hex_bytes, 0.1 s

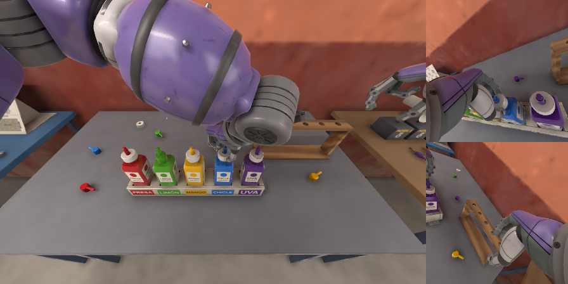R 442 198 312, 0 100 0, -49 0 87, 46, tips 15 16 124, 24 77 125, 6 77 125, -10 40 66. L 33 300 258, 0 100 0, 49 0 -87, 31, tips 15 -25 124, 24 -71 125, 6 -70 125, -10 -40 64. Base. Head 0 45. Camera 487, 0 71 71, 100 0 0

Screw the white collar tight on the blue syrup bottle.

80080080080080080085A8008008008008008008008008008008008008008008008008028A9D678008008007FF80D7FF8018107FA8007FF7E9800800800800800
